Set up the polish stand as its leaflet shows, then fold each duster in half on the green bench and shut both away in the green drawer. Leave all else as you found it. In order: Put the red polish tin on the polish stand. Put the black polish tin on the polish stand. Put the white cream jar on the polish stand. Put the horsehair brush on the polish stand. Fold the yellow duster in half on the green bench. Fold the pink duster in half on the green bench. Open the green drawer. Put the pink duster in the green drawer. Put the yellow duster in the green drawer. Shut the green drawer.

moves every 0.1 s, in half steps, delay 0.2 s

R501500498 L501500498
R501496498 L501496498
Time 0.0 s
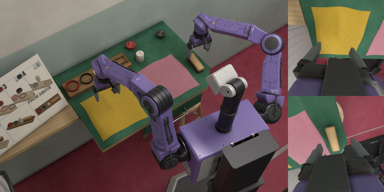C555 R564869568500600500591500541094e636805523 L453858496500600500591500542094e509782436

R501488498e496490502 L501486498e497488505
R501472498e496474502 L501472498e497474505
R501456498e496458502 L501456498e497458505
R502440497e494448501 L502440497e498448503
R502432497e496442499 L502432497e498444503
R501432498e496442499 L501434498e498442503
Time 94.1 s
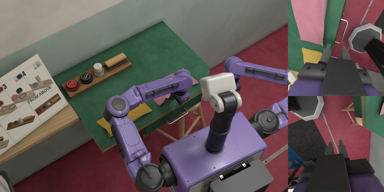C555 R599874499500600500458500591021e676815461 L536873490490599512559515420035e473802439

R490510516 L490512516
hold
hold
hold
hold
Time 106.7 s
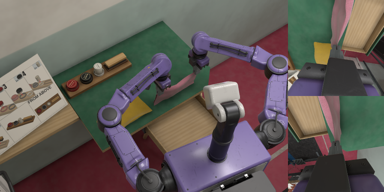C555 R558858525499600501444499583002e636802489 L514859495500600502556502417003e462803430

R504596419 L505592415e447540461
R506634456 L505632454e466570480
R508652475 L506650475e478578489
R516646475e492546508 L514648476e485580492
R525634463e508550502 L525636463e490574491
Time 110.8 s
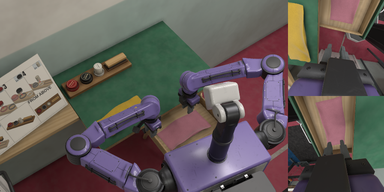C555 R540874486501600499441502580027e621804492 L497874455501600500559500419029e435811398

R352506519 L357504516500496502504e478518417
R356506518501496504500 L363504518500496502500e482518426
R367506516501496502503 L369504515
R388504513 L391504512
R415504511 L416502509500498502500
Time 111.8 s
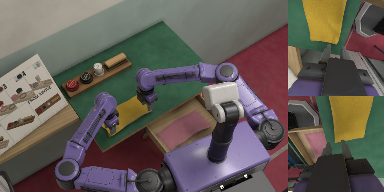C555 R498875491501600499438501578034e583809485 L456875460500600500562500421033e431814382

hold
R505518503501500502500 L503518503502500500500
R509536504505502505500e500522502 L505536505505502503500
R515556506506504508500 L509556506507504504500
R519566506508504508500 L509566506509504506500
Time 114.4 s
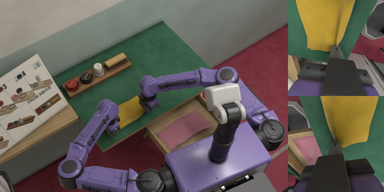C555 R499888495496600505440493580002e585815486 L455888463497600505560506420003e431817384

R513364505493504494500e488436489 L511362505493504496500e500460500
R528362511493504494500e502430492 L524362510493504496500
R561386520493502494500e534440506 L557384521
R597418526e574452519 L592414527
R628452532497502497500e605466526 L626448533496502499500
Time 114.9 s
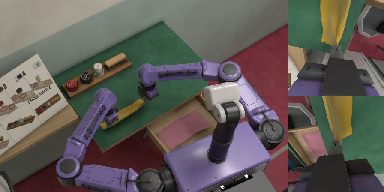C555 R500866496498600502441497581002e588804486 L456866465499600502559502419003e432810386

R647476532e621480526 L644472533498502500500
R655492532e631490520 L652488535
R655502532e631498512 L652496533
R655504532e631500501 L652500533500502498500
R655504532499502498500e627502492 L652502533
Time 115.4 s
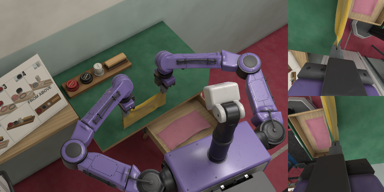C555 R524857502498600501442498581002e612800491 L480857471499600500558500419003e438804403

R655510532e627510484 L652508533
R647524530e616518480 L645520531
R614562522e584534484 L613558524
R575602513e549550493 L574598515
R540634503 L537632507
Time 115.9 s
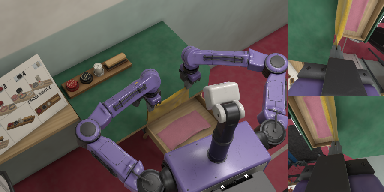C555 R551859508498600501443499582002e638803488 L508858477500600500557500418003e451802420

R522646495 L519646498e496580507
R521640478e493538504 L519642482e490578498
R529628464e513550499 L528628466e491572494
R541612448e522548493 L539614447e494562492
R547602437 L545602437e496556493
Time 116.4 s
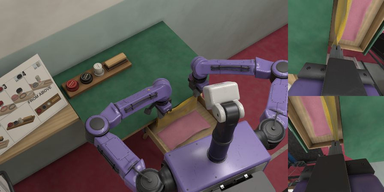C555 R559882507500600500443500582002e642813488 L515882477500600500557500418003e454815425

R549596431 L549596431e497550493
R549592429 L549592429e503548497
R546580435 L545580437e505544497
R542568442 L542566444e503536497
R534552450 L536552453e505532497
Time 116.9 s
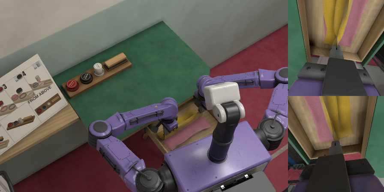C555 R567901495500600500443499582002e649821484 L523901465500600500557500418003e455824426

R530542460 L530540460e501522496
R518528473 L521526472e497518493
hold
hold
R502504499
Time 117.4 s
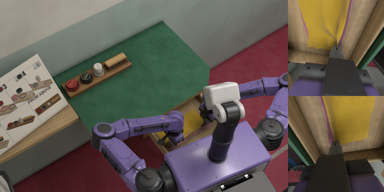C555 R573910487499600500443499582002e653824482 L529909456500600500557500418003e457828426

hold
hold
R502502499500500502518 L504500501500500500517
R505502497 L505498497
R511498486 L510496490
R520490476 L517492481
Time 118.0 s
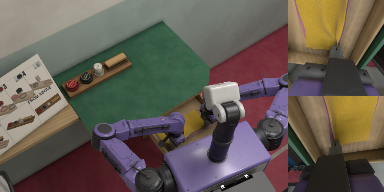C555 R573910486499600500443499582020e653824482 L530909456500600500557500418019e457829426

R520464474 L520482476
R519434480 L518466477
R513400489 L509446490e481468492
R510376494 L499432506e478460489
R510360500 L490436516e473466484
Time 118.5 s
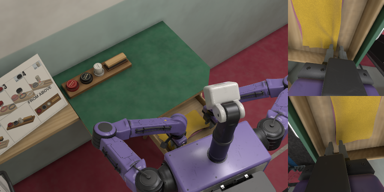C555 R576904483498600500443499582020e658820479 L532906452500600501557500418020e458825427

R517354508498498500530 L486448524e477472484
R541366526 L490468518500500500500e481482485
R566382544499498498540 Le486488489
R589408560499500498530
R599430568500500500516
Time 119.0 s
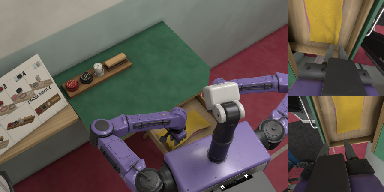C555 R580878484498600500442499582066e666812472 L530895455501600501557500418020e456820426

R590454562
R574468552 L501502502
R548482534
hold
hold
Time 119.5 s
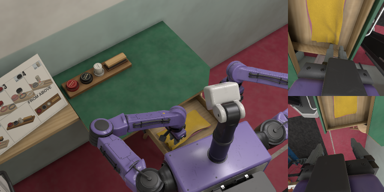C555 R595866495498600501442498582094e676813461 L530895455501600501557500418020e456820426

hold
R503504503
hold
L501504504500500500495
L493516513505500503500
L482530525512500509490
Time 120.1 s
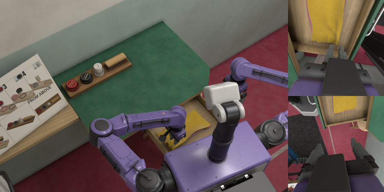C555 R597865496498600500442499582094e676813461 L530895455501600501557500418020e456820427

L466550541521500517500
L454564555526500522495e499526496
L454566555528500523500e497534493
L462560549525502518500e497530493
L473548535518502512500e497524493
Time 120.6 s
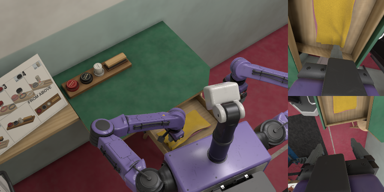C555 R597865496498600501442499582094e676813461 L525902461493599511557513419000e457823427

L484540523e492520490
L491534514
L494530509
L497522505
hold
